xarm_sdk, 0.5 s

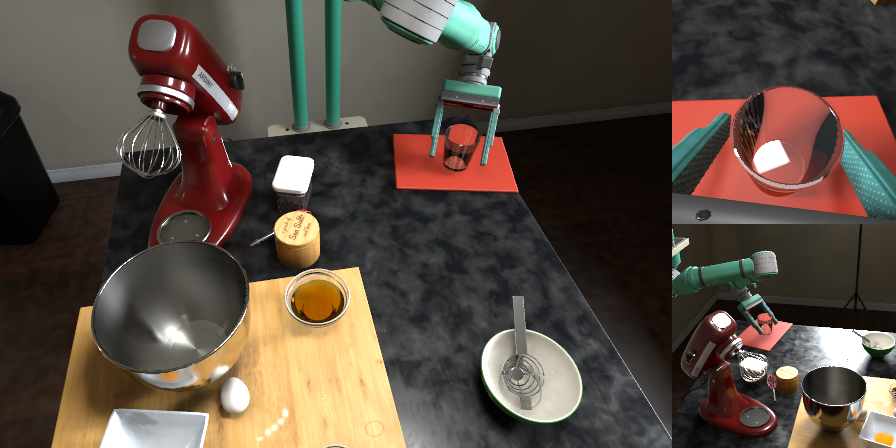R 443 208 46, 68 -31 -67, -42 -91 0, 106. Camera 1202 -225 748, -65 12 -75, 18 98 1
arm.set_servo_cartesian([443.0, 207.8, 45.8, -179.9, -48.3, -24.7])
arm.set_gripper_position(703)

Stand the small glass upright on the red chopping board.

arm.set_servo_cartesian([434.2, 211.3, 73.6, -180.1, -45.0, -23.9])
